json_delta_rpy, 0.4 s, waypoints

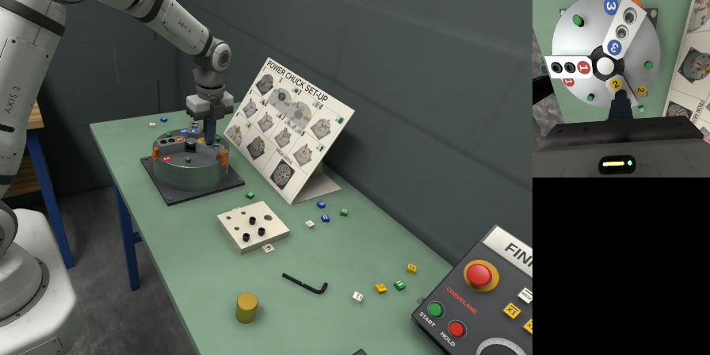R 575 156 999, 0 1 -100, 100 0 0, 0. Base. Camera 146 -556 1474, 55 60 -58, 79 -61 12

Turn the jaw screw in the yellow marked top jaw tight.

{"arm": {"position": {"x": 0.6, "y": 0.5, "z": -0.5}, "rotation": {"roll": -0.4, "pitch": 0.0, "yaw": 51.7}}}
